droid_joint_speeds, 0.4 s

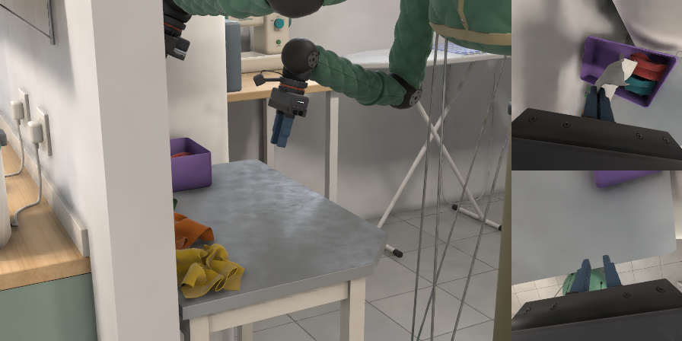R joints -8 26 -21 131 16 -97 23, 505 -204 101, 27 5 -96, 17 -99 0, 24. L joints 75 1 -92 81 48 -87 3, 806 -258 260, 44 8 -89, -88 -15 -45, 2. Torso joints 892. Base. Camera 1019 1442 560, -25 -92 -30, -96 27 -2

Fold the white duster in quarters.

[0.00, 0.00, 0.00, 0.00, 0.00, 0.00, 0.00, 0.79, -0.04, -0.02, -0.05, -0.16, -0.11, 0.13, -0.05, 1.00, 0.000, 0.000, 0.000, 0.000]
